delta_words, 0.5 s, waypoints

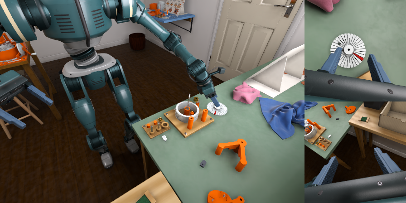R -335 287 300, 73 64 -23, -30 1 -95, 81. L 301 498 575, 57 82 -9, -13 -1 -99, 58. Base. Camera 570, -2 65 76, 100 3 0

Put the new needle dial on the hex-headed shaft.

R right 0 L right 10 down 21 near 1 ccw 8 tipleft 2 B500500500
